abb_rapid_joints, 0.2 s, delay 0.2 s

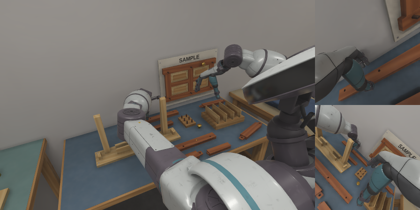R joints 109 57 -63 117 71 -81 39, 708 -203 1134, 0 0 -100, 95 30 1, 119, tips 22 -14 152, 34 128 154, 9 130 154. L joints 113 13 -103 41 73 -47 40, 1059 91 868, 0 1 -100, -100 -1 0, 65, tips 21 -15 153, 33 -100 155, 9 -101 154. Torso joints 429. Base. Camera -65 370 1610, 82 -28 -50, -37 -93 -9
T_ROB_R: MoveAbsJ [109.4,57.2,-63.1,116.5,70.9,-80.6,39.1], vmax, fine, tool0;
T_ROB_R: g_MoveTo 119.0;
T_ROB_R: Set_thumb [21.9,-13.8,151.9];
T_ROB_R: Set_index [33.5,127.7,154.4];
T_ROB_R: Set_middle [8.7,130.5,154.4];
T_ROB_L: MoveAbsJ [113.1,12.6,-102.7,41.3,73.1,-46.8,40.4], vmax, fine, tool0;
T_ROB_L: g_MoveTo 64.8;
T_ROB_L: Set_thumb [21.3,-15.4,153.3];
T_ROB_L: Set_index [33.5,-100.2,154.6];
T_ROB_L: Set_middle [8.7,-101.0,154.5];
Set_torso [429.4];
Set_base [0.0,0.0,0.0];

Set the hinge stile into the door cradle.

T_ROB_R: MoveAbsJ [109.4,57.1,-63.2,116.4,70.9,-80.7,39.1], vmax, fine, tool0;
T_ROB_R: Set_thumb [21.7,-13.8,152.0];
T_ROB_R: Set_index [33.9,129.5,153.5];
T_ROB_R: Set_middle [8.6,130.3,154.4];
T_ROB_L: MoveAbsJ [111.8,13.0,-102.5,40.8,72.5,-45.7,40.2], vmax, fine, tool0;
T_ROB_L: g_MoveTo 65.2;
T_ROB_L: Set_thumb [21.2,-14.5,153.2];
T_ROB_L: Set_index [33.5,-100.4,154.6];
T_ROB_L: Set_middle [8.7,-101.2,154.5];
Set_base [0.0,0.2,0.0];
